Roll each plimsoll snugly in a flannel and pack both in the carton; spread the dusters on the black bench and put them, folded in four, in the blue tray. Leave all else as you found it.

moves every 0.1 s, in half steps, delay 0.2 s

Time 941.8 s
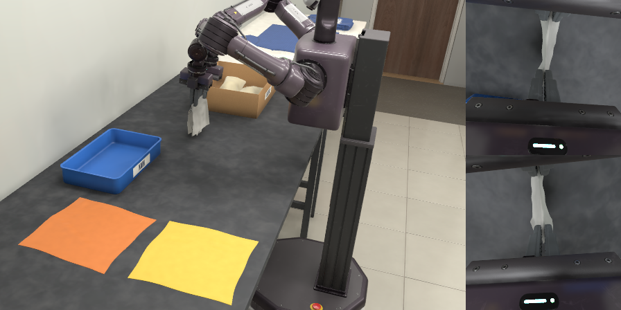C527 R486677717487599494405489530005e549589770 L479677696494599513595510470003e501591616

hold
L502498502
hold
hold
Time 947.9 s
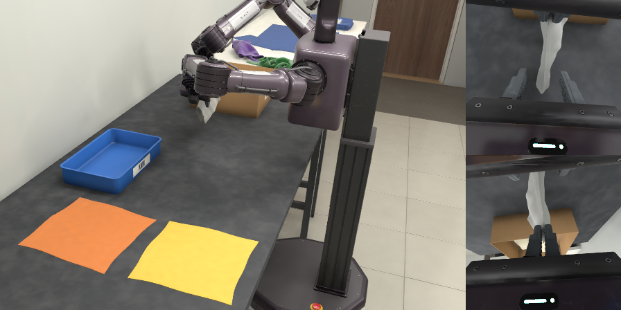C527 R489667727506584553403492524005e544578726 L485682713511571569597508476052e499616594

hold
L502500502
L502498502500500500478
hold
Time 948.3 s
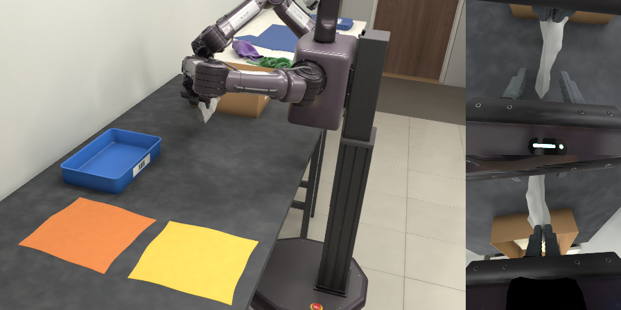C527 R489667727506584553403492524005e544578726 L485684714511571569597508476052e498616595

hold
hold
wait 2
L502500502500500500482
hold
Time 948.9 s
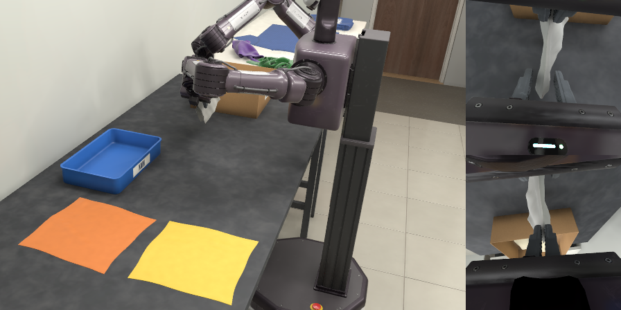C527 R489667727506584553403492524005e544578726 L485683714511571569597508476030e498616595

hold
hold
L504498499500500500494
L504498499500500500494
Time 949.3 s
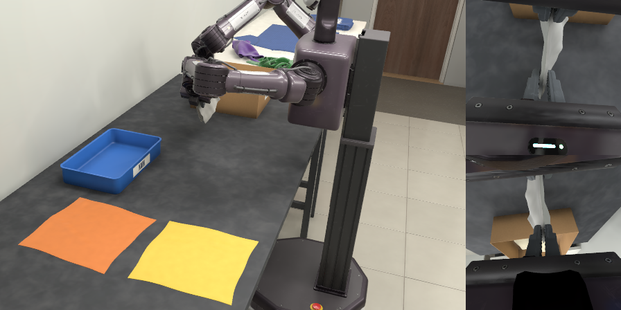C527 R489667727506584553403492524005e544578726 L485684715511571569597508476012e498617595

L502498502
hold
hold
hold
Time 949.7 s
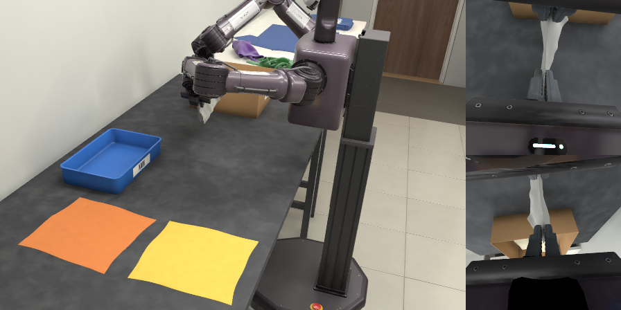C527 R489667727506584553403492524005e544578726 L485684714512571569597508476005e498617595

hold
hold
hold
hold
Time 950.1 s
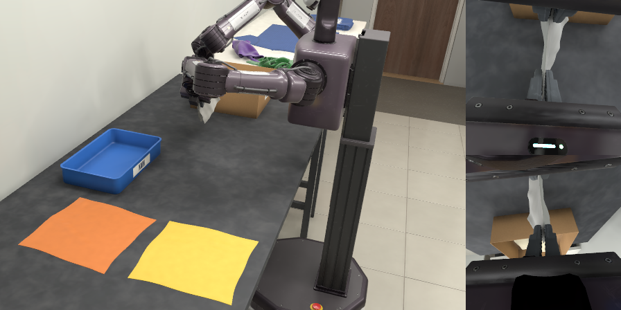C527 R489667727506584553403492524005e544578726 L485684714512571569597508476005e498617595

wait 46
R500498500494500501500 L499494496494500503500
R498496498487500505500e508490519 L496488489487500505500
R497494496481500506500 L493482485481500506500
R495492495477500507500 L490478481477500508500e501456526
